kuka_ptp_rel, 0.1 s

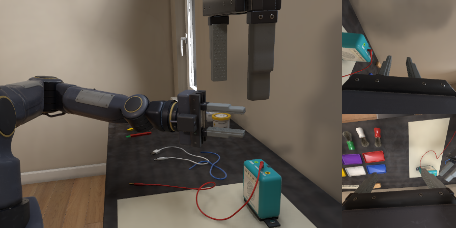R joints -33 33 7 72 -19 89 42, 445 8 316, 0 0 -100, 0 100 0, 110. L joints 82 75 79 121 -50 -6 -138, 533 212 191, 82 -57 0, 0 -1 100, 36. Torso joints 495. Camera 310 -333 379, 16 95 -28, 98 -18 -5

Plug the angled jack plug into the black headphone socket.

L: PTP_REL {A1 0.81, A2 -0.81, A3 0.72, A4 0.69, A5 0.36, A6 0.19, A7 0.54}
L: GRIP(69.3)
